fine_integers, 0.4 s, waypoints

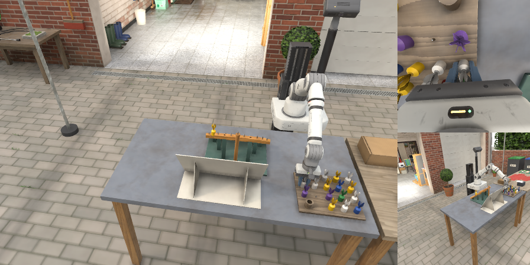R 702 -47 31, 0 0 -100, -4 -100 0, 25. Base. Camera 1703 -466 1126, -78 -10 -62, -11 99 -1
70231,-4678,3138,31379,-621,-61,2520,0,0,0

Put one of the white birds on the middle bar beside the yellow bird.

70104,-4989,9218,31375,-758,-61,1741,-1,0,7
